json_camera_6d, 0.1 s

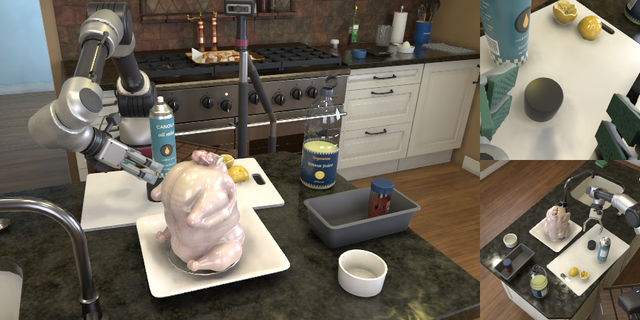R -237 17 1041, 56 36 75, 69 31 -66, 88. Camera 579, 1 -91 -43
{"arm": {"position": [-0.237, 0.017, 1.041], "rotation": [0.467, -0.881, 0.071, 0.687, 0.312, -0.656], "gripper": 0.088}}

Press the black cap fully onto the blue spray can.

{"arm": {"position": [-0.252, 0.037, 1.051], "rotation": [0.448, -0.889, 0.096, 0.723, 0.297, -0.623], "gripper": 0.088}}
